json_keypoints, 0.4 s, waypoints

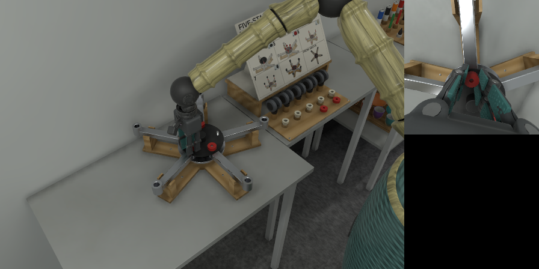R 753 -34 112, 0 0 -100, 94 -35 0, 24. Camera 192 629 1033, 43 -56 -71, -82 -57 -4
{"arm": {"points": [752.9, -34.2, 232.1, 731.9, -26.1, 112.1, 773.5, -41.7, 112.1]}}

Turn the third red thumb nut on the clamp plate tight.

{"arm": {"points": [751.6, -34.1, 231.4, 745.9, -16.4, 111.5, 757.6, -51.0, 111.4]}}
